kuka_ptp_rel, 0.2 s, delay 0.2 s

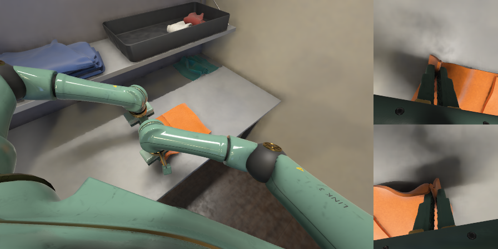R joints 62 -17 -92 80 83 -105 73, 308 188 41, 8 11 -99, -84 54 -1, 6. L joints 89 58 -114 110 84 -81 -37, 437 336 39, 13 19 -97, 84 -54 1, 6. Torso joints 339. Base. Head 17 54. Camera 135 22 566, 56 17 -81, 30 -96 0

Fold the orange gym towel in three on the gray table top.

R: PTP_REL {A1 1.29, A2 1.67, A3 1.97, A4 1.53, A5 2.55, A6 -0.66, A7 -0.68}
R: GRIP(6.5)
L: PTP_REL {A1 1.70, A2 -1.68, A3 0.37, A4 -1.06, A5 3.85, A6 -2.78, A7 0.03}
L: GRIP(6.9)
